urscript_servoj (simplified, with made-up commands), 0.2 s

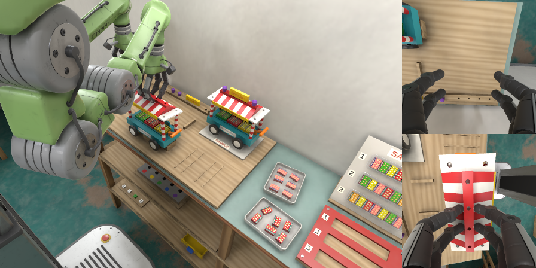R joints -28 -9 87 27 123 150 -34, 438 16 200, -16 0 -99, -99 -3 16, 16, tips 19 -16 147, 18 16 147, -18 16 147, -18 -16 147. L joints 8 -8 74 42 53 -138 -43, 524 259 171, 0 0 -100, -3 100 0, 82, tips 18 49 147, 18 -49 147, -18 -50 146, -18 49 147. Torso joints 800. Base. Camera -24 -585 732, 56 46 -69, 66 -75 4
right: servoj([-0.4927, -0.1575, 1.5263, 0.4752, 2.1412, 2.6237, -0.5944])
right: rq_move(222)
right: set_thumb([0.019, -0.016, 0.147])
right: set_index([0.018, 0.016, 0.147])
right: set_middle([-0.018, 0.016, 0.147])
right: set_ring([-0.018, -0.016, 0.147])
left: servoj([0.1376, -0.1406, 1.2858, 0.7418, 0.9165, -2.4091, -0.7576])
left: rq_move(88)
left: set_thumb([0.018, 0.049, 0.147])
left: set_index([0.018, -0.049, 0.147])
left: set_middle([-0.018, -0.050, 0.146])
left: set_ring([-0.018, 0.049, 0.147])
set_torso([0.800])
set_base([0.000, 0.000, 0.0000])

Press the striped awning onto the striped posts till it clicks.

right: servoj([-0.4922, -0.1553, 1.5236, 0.4742, 2.1418, 2.6228, -0.5944])
right: rq_move(255)
right: set_thumb([0.019, -0.011, 0.147])
right: set_index([0.018, 0.010, 0.147])
right: set_middle([-0.018, 0.010, 0.147])
right: set_ring([-0.018, -0.010, 0.147])
left: servoj([0.1375, -0.1380, 1.2837, 0.7403, 0.9159, -2.4082, -0.7581])
left: rq_move(87)
left: set_index([0.018, -0.050, 0.147])
left: set_middle([-0.018, -0.049, 0.146])
set_base([0.000, 0.000, 0.0001])
